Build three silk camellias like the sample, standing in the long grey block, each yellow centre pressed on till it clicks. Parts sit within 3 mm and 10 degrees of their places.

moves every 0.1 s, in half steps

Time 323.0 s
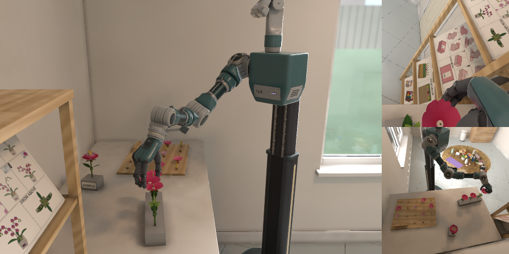C516 R466627520500600500448501415067t515505624i524586626m507587626r490542556l478542551e506593618

hold
hold
hold
hold
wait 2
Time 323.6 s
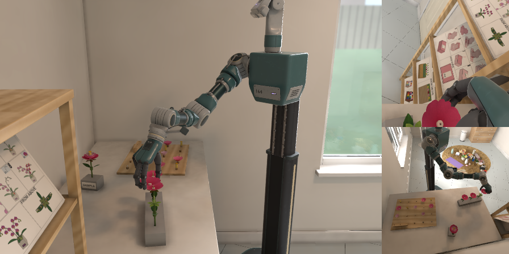C516 R466628520500600500448500415067t515505624i524586626m507587626r490542556l478542551e506594618

R506498503
hold
R504500500
hold
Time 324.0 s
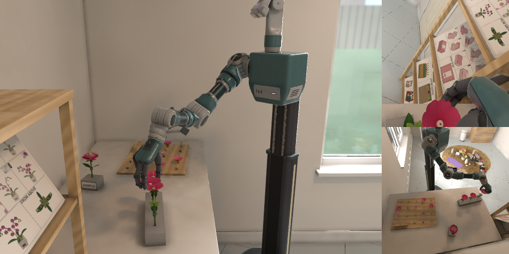C516 R466628521500600500447500415067t515505624i524586626m507587626r490542556l478542551e506594619

hold
R504502500
R506506501
R508510503t502510500m499496499
R506510503
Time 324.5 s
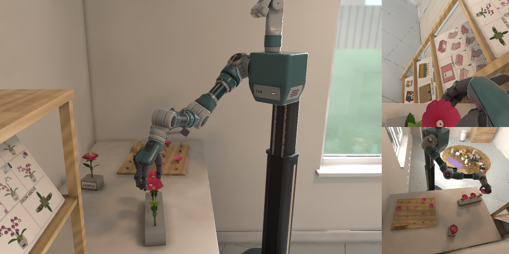C516 R467629521500600500447500415067t515505624i524586626m506587626r490542556l478542551e507595619

R506510501
R506510501
R508510501
R506510501t499509500i500495500
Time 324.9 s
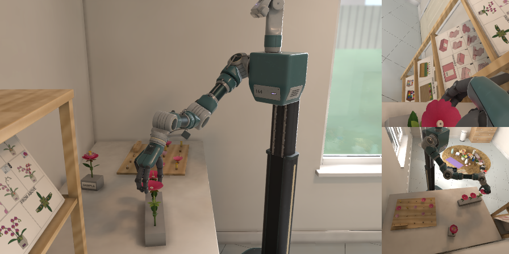C516 R468632521500600500447500415066t516505624i523587626m506587625r490542556l478542551e507596619

R506508501
R506508501
R508510501
R508510501
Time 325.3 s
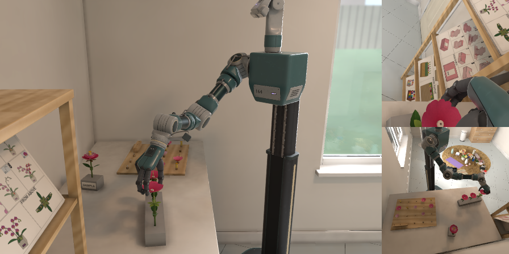C516 R468634521500600500447500415066t515505624i524587626m506587625r490542556l478542551e508597620

R508510501
R506510501
R506510501
R506508501
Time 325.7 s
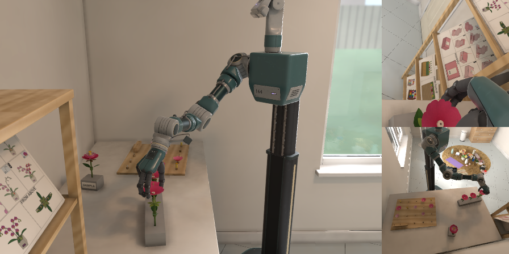C516 R469637521500600500448500415066t515505624i524587626m506587625r490542556l478542551e509598620

R506506501
R504506500
R502506500
R502504500
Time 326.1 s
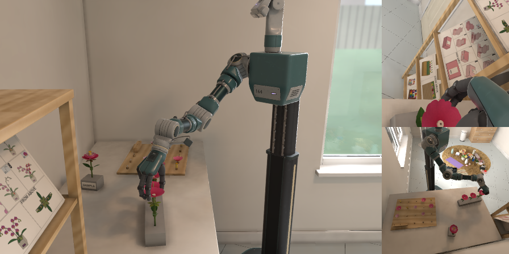C516 R469638521500600500448500415066t515505624i524587626m506587625r490542556l478542551e509598620

R504504500
R504506502
R502508502
R502510500
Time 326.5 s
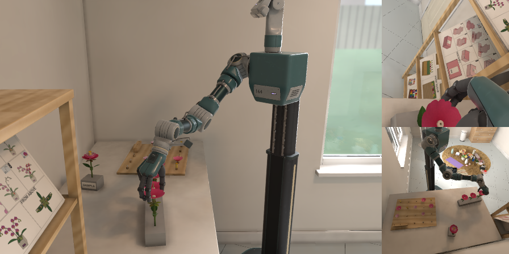C516 R469640521500600500448500415066t515505624i524587626m506587625r490542556l478542551e509599620

R504512500
R504510500
R502510500
R502510500
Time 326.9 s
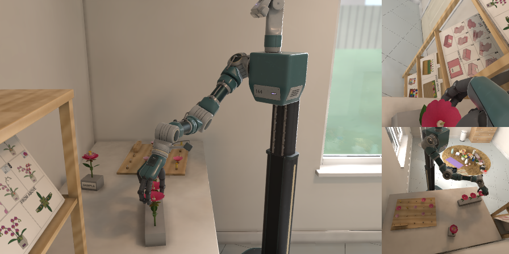C516 R469643521500600500448500415066t515505624i524587626m506587625r490542556l478542551e510599620

R504510502
R504510502
hold
hold
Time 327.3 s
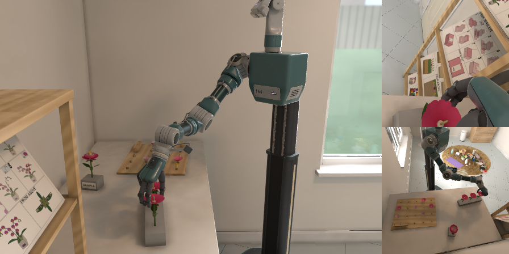C516 R469645521500600500448500415066t515505624i524587626m506587625r490542556l478542551e510600620

hold
Rt500505500i500498500m501498500
Rt500501500i500499500m500499500
Rt500499500i500501500m500501500
Rt500499500i500502500m499502500
Rt500498500i500503500m500503500
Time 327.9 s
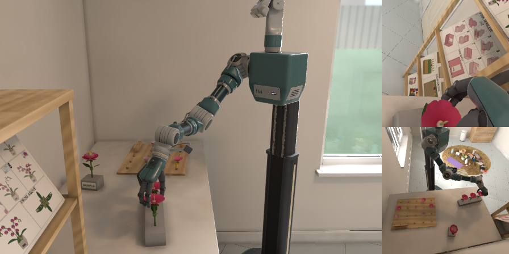C516 R469645521500600500448500415070t515503624i524588625m506588625r490542556l478542551e510600620

Rt500497500i500503500m500503500
Rt500495500i500505500m500506500r500500503l501498502
Rt500497500i500505500m500505500r500499504l500499503
Rr500497504l501498506
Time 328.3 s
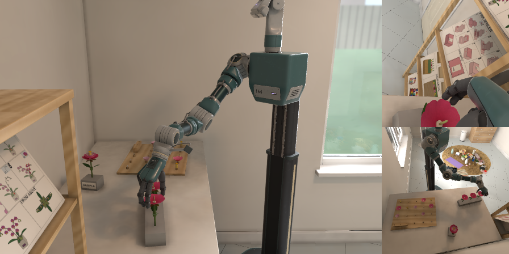C516 R469645521500600500448500415080t515499624i524593626m506594625r490542558l478541553e510600620

Rr500499505l500499504
R504488500
R504468500r500500504l500500502
R502456518500502500500m501500500r500500502
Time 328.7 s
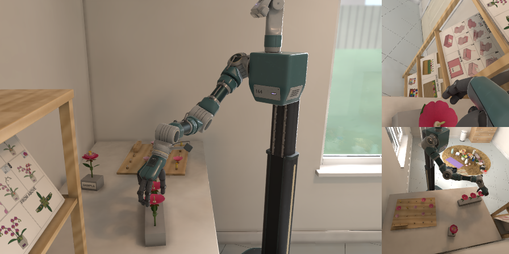C516 R469642521500600500448500415081t515499624i524595626m506595625r490541564l478540557e510599620

R501458550500504500500r500500502
R503472583500508500500l501500501e479534572
R503486603500512500500r500500501e476536590
R502498611502514500500e483534595
